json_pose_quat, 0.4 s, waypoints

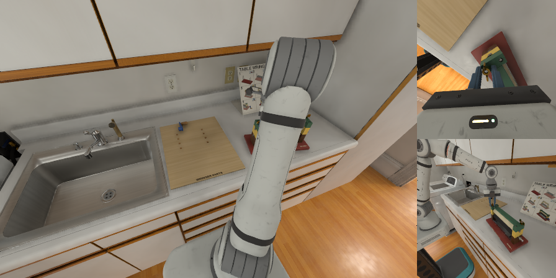R 468 -343 169, 1 0 -100, 73 -69 1, 21. Base. Camera -1 119 649, 67 -27 -69, -38 -93 0
{"arm": {"position": [0.468, -0.343, 0.169], "rotation": [0.001, 0.918, 0.396, 0.005], "gripper": 0.021}, "base": [0.000, 0.000, 0.000]}

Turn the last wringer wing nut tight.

{"arm": {"position": [0.469, -0.343, 0.167], "rotation": [0.000, 0.932, 0.363, 0.005], "gripper": 0.047}}
